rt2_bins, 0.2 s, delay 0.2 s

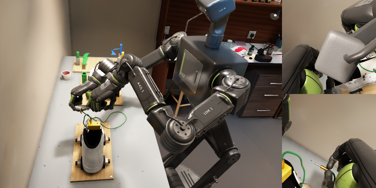R 583 -10 1016, 18 39 -90, 98 3 21, 0, tips 18 36 106, 19 53 108, 6 45 64, -10 43 57, -22 41 52. L 507 78 1076, -1 10 -100, -100 5 2, 6, tips 17 -32 107, 18 -62 108, 6 -43 74, -10 -40 66, -22 -39 59. Base. Camera 655 782 1657, -33 -76 -56, -94 32 11

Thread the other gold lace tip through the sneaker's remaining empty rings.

0 137 129 118 132 135 149 255 128 128 128 128 128 128 128 128 128 128 128 128 128 128 128 128 123 115 137 104 142 239 128 128 128 128 128 128 128 128 128 128 128 128 128 128 128 128 128 128
